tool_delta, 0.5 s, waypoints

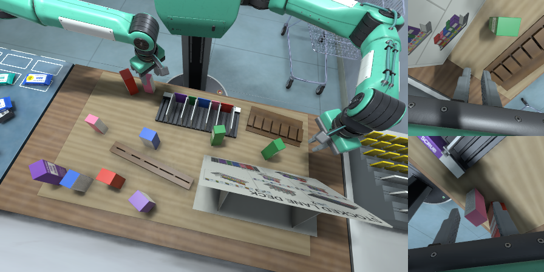R -162 587 487, -12 99 10, -65 0 -76, 53. L 384 531 208, 0 100 0, -26 0 96, 18. Base. Camera 728, 6 92 39, 100 -7 0

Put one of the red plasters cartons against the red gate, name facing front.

R406546514507488536500 L501500500500500500500 B500500500
